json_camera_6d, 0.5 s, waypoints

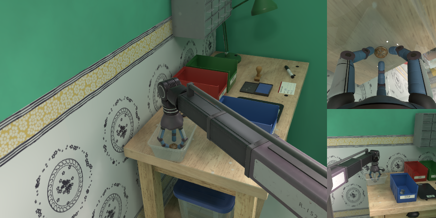R 39 136 1265, 7 85 53, -11 53 -84, 40, tips 0 -28 146, 24 14 146, -24 14 146. Camera 808, -6 -85 -53
{"arm": {"position": [0.039, 0.136, 1.265], "rotation": [0.992, 0.003, -0.130, -0.111, 0.533, -0.838], "gripper": 0.040, "thumb": [0.000, -0.028, 0.146], "index": [0.024, 0.014, 0.146], "middle": [-0.024, 0.014, 0.146]}}

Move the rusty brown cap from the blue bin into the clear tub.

{"arm": {"position": [0.033, 0.048, 1.210], "rotation": [0.992, 0.003, -0.130, -0.111, 0.534, -0.838], "gripper": 0.040, "thumb": [0.000, -0.028, 0.146], "index": [0.024, 0.014, 0.146], "middle": [-0.024, 0.014, 0.146]}}
